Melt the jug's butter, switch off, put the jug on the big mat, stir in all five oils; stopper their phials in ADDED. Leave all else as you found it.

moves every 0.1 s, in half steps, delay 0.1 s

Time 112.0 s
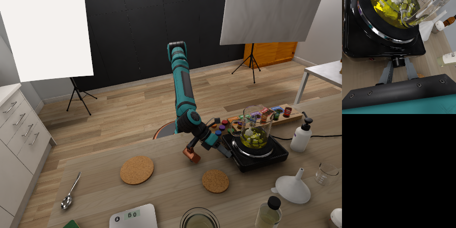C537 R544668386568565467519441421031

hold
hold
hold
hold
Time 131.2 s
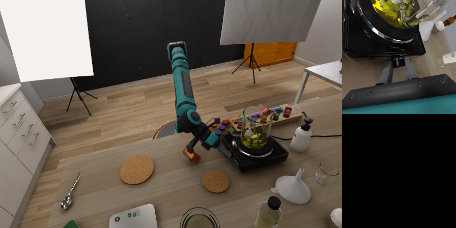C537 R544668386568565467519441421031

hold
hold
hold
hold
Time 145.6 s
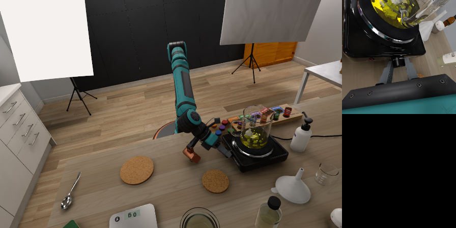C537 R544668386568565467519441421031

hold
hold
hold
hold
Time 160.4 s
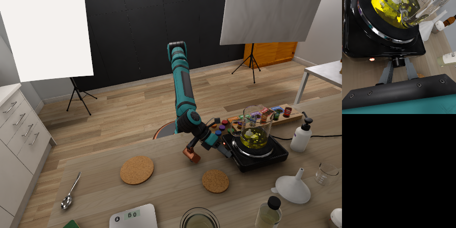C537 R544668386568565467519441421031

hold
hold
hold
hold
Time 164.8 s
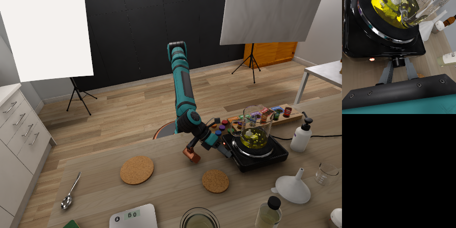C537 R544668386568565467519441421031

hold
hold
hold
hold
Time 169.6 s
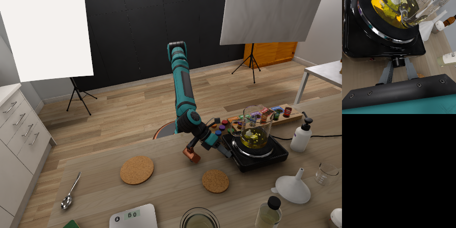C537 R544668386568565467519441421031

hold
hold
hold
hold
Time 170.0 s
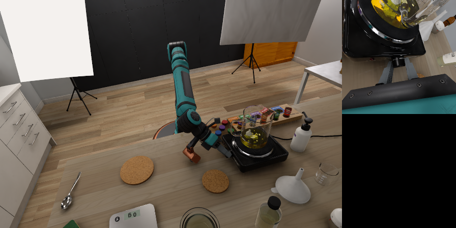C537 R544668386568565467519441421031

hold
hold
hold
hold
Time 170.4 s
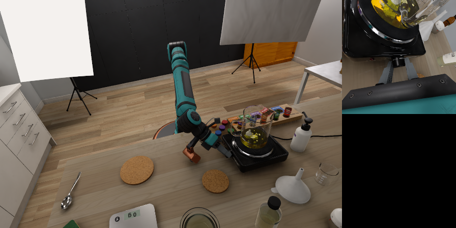C537 R544668386568565467519441421031

hold
hold
hold
hold
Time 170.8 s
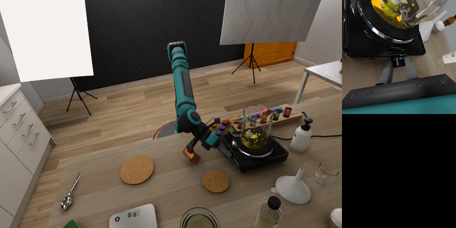C537 R544668386568565467519441421031

hold
hold
hold
hold
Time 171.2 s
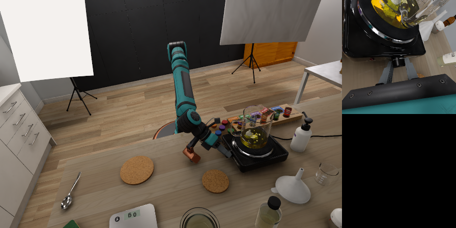C537 R544668386568565467519441421031

hold
hold
hold
hold
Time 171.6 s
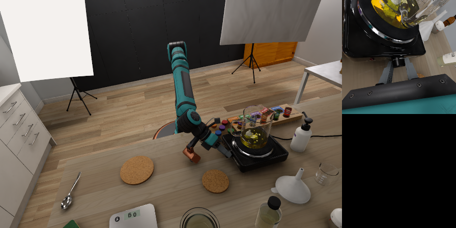C537 R544668386568565467519441421031

hold
hold
hold
hold
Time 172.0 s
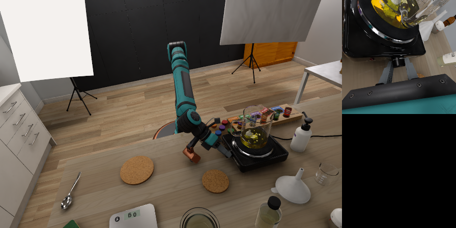C537 R544668386568565467519441421031

hold
hold
hold
hold
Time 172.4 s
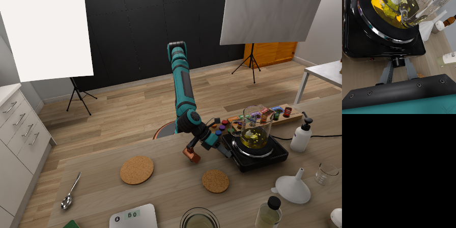C537 R544668386568565467519441421031

hold
hold
hold
hold
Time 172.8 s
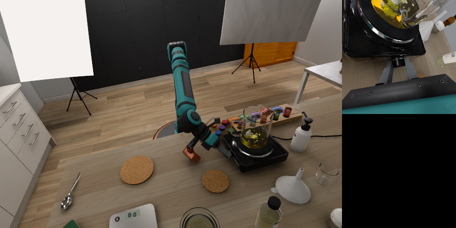C537 R544668386568565467519441421031

hold
hold
hold
hold
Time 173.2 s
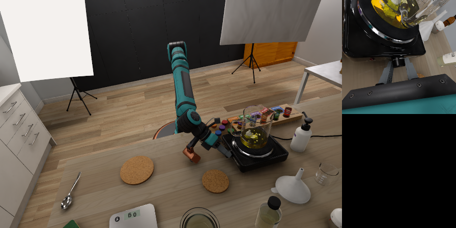C537 R544668386568565467519441421031

hold
hold
hold
hold
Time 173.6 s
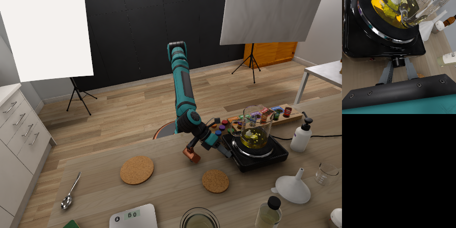C537 R544668386568565467519441421031

hold
hold
hold
hold
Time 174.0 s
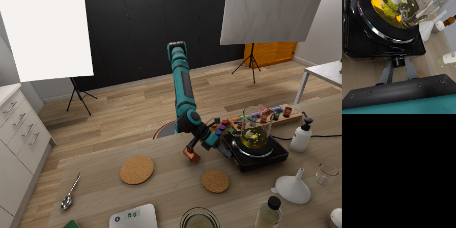C537 R544668386568565467519441421031

hold
hold
hold
hold
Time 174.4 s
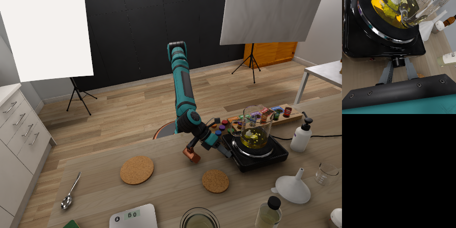C537 R544668386568565467519441421031

hold
hold
hold
hold
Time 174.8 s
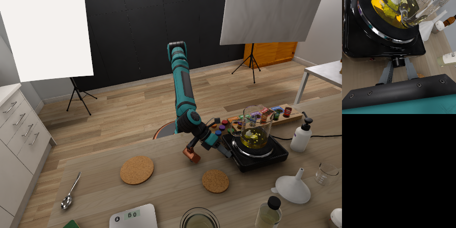C537 R544668386568565467519441421031

hold
hold
hold
hold
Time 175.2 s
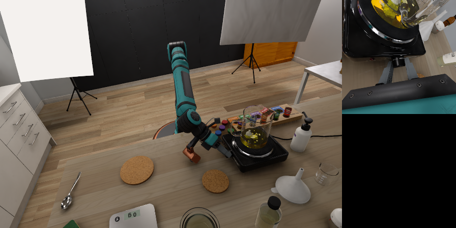C537 R544668386568565467519441421031

hold
hold
hold
hold
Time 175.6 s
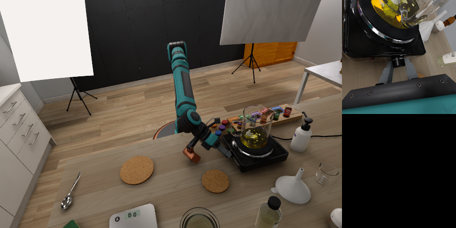C537 R544668386568565467519441421031

hold
hold
hold
hold
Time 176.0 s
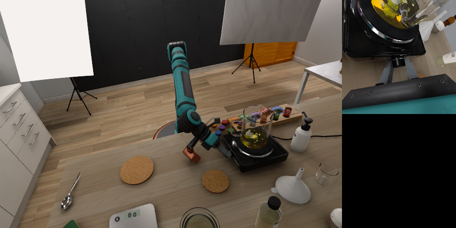C537 R544668386568565467519441421031

hold
hold
hold
hold
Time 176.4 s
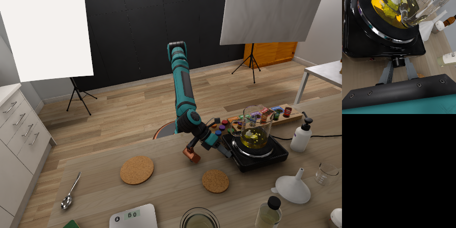C537 R544668386568565467519441421031

hold
hold
hold
hold
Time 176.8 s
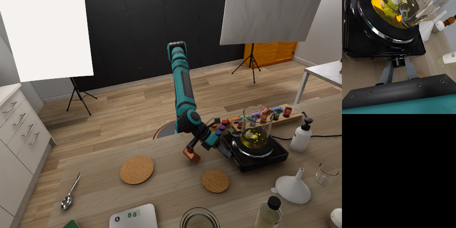C537 R544668386568565467519441421031

hold
hold
hold
hold
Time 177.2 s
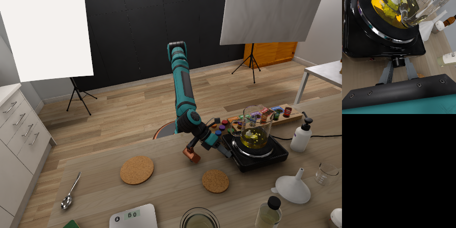C537 R544668386568565467519441421031

hold
hold
hold
hold
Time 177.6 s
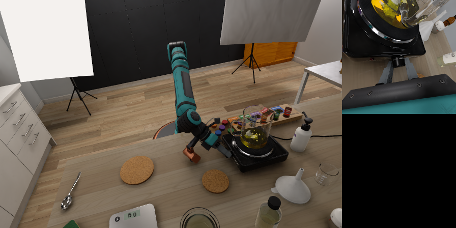C537 R544668386568565467519441421031

hold
hold
hold
hold
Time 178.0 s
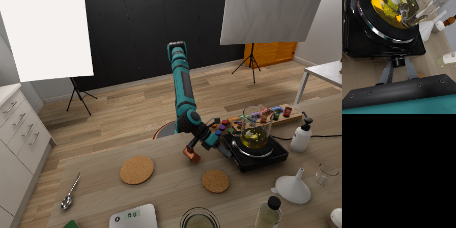C537 R544668386568565467519441421031

hold
hold
hold
hold
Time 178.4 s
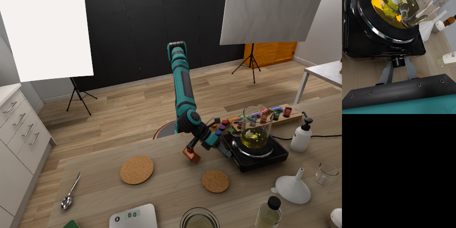C537 R544668386568565467519441421031

hold
hold
hold
hold
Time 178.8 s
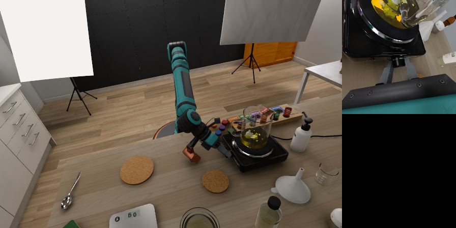C537 R544668386568565467519441421031

hold
hold
hold
hold
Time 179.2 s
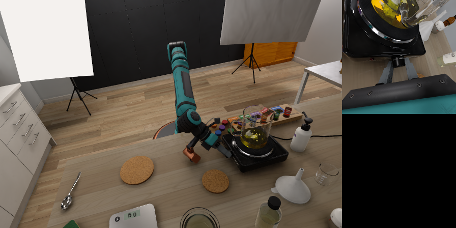C537 R544668386568565467519441421031

hold
hold
hold
hold
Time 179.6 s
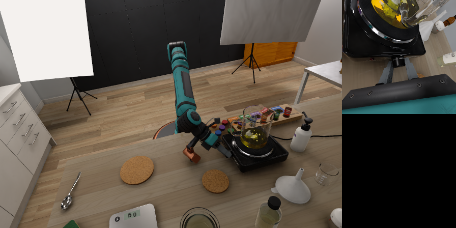C537 R544668386568565467519441421031

hold
hold
hold
hold
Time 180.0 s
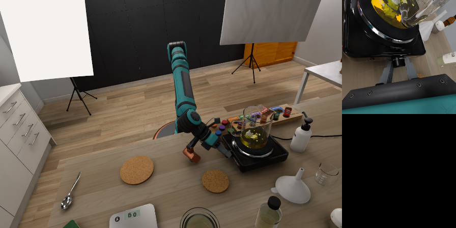C537 R544668386568565467519441421031

hold
hold
hold
hold
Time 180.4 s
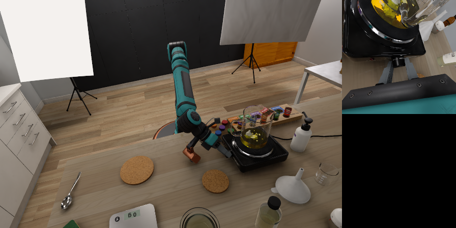C537 R544668386568565467519441421031

hold
hold
hold
hold
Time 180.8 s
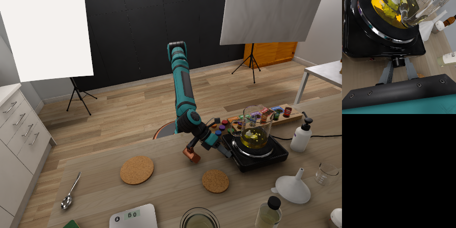C537 R544668386568565467519441421031

hold
hold
hold
hold
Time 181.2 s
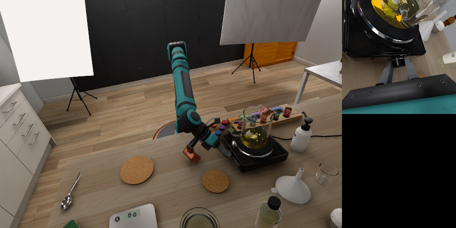C537 R544668386568565467519441421031

hold
hold
hold
hold
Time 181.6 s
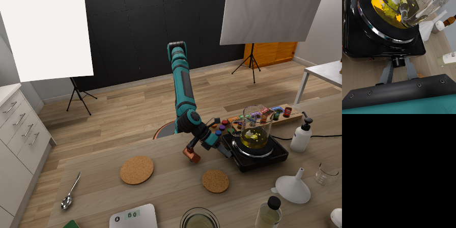C537 R544668386568565467519441421031

hold
hold
hold
hold
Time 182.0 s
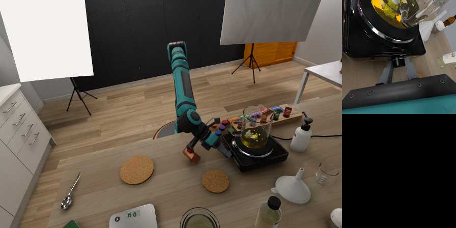C537 R544668386568565467519441421031

hold
hold
hold
hold
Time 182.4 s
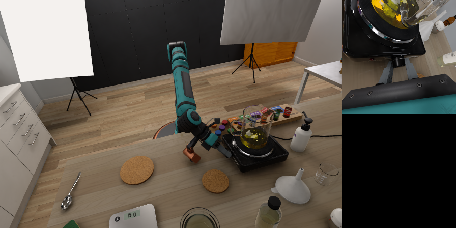C537 R544668386568565467519441421031

hold
hold
hold
hold
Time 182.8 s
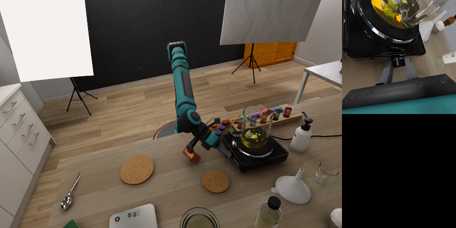C537 R544668386568565467519441421031

hold
hold
hold
hold
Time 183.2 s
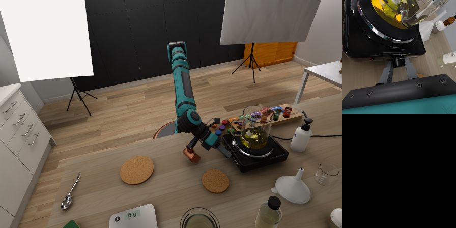C537 R544668386568565467519441421031

hold
hold
hold
hold
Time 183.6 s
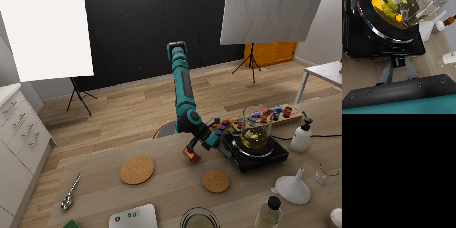C537 R544668386568565467519441421031

hold
hold
hold
hold
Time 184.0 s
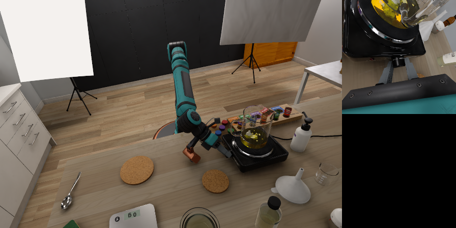C537 R544668386568565467519441421031

hold
hold
hold
hold
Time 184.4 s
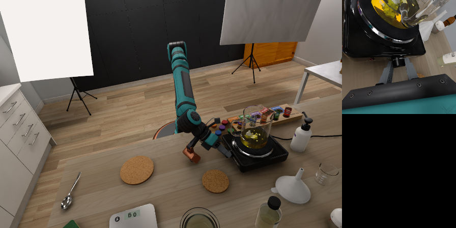C537 R544668386568565467519441421031

hold
hold
hold
hold
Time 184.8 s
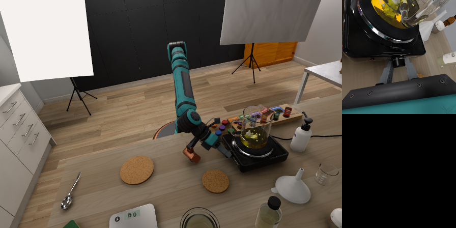C537 R544668386568565467519441421031

hold
hold
hold
hold
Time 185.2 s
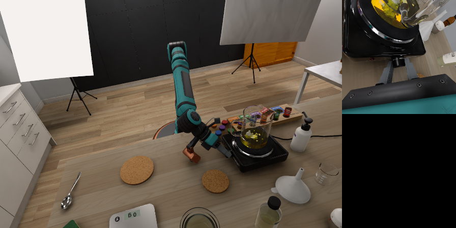C537 R544668386568565467519441421031

hold
hold
hold
hold
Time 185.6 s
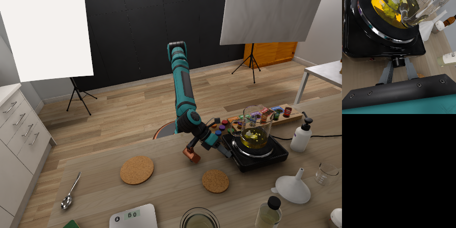C537 R544668386568565467519441421031

hold
hold
hold
hold
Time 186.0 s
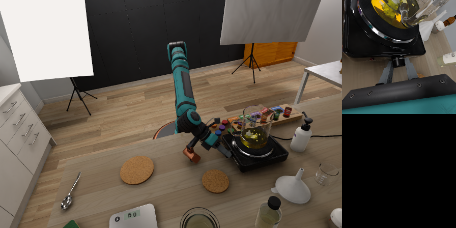C537 R544668386568565467519441421031

hold
hold
hold
hold
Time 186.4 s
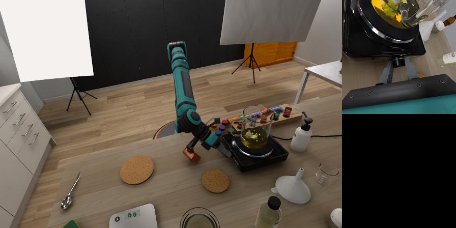C537 R544668386568565467519441421031

hold
hold
hold
hold
